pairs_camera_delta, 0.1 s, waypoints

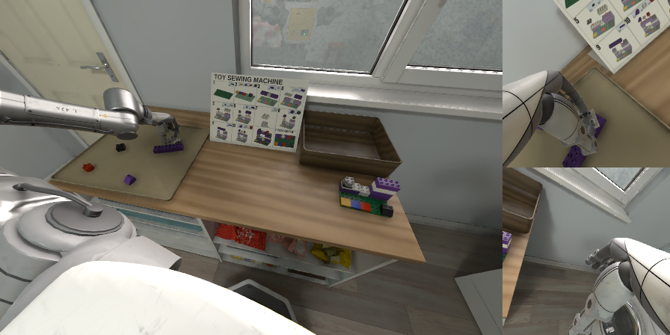R 596 112 283, 0 67 74, 63 -58 52, 104, tips 9 -10 133, 25 112 135, 7 113 135, -11 113 131. L -335 -121 714, -1 67 74, -34 70 -63, 13, tips 16 -30 123, 18 -71 124, 7 -49 68, -11 -46 60. Base. Head 24 48. Camera 534, 0 -67 -74

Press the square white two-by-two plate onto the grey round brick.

R: position x=-1 y=+0 z=+0 rotation rx=+0.1 ry=-0.2 rz=-0.2 | L: position x=+32 y=+6 z=-6 rotation rx=+0.0 ry=+1.1 rz=+0.3 grip=-13 thumb thumb_x=+0 thumb_y=-9 thumb_z=-3 index index_x=+1 index_y=+7 index_z=-2 middle middle_x=+0 middle_y=+1 middle_z=+1 ring ring_x=+0 ring_y=+1 ring_z=+1 | base forward=+0 left=+0 turn_left=+0.0
